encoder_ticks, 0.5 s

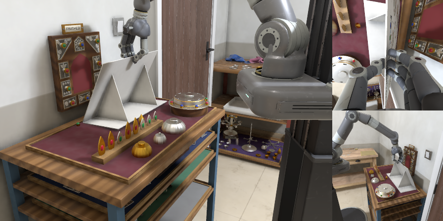R joints 51 30 13 93 -18 52 -23, 550 -416 276, 22 -12 -97, 85 -46 25, 0, tips 0 -13 175, 30 8 178, 0 9 178, -30 10 177. Torso joints 863. Base. Camera 380 871 486, 2 -94 -34, -100 -2 0
2631,2384,2193,3104,1842,2637,1783,0,0,-13,175,30,8,178,0,9,178,-30,10,177,863,0,0,2048

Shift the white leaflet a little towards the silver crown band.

2572,2501,2166,2847,1758,2860,1733,0,0,-1,170,30,0,174,0,3,175,-30,4,175,863,0,0,2048
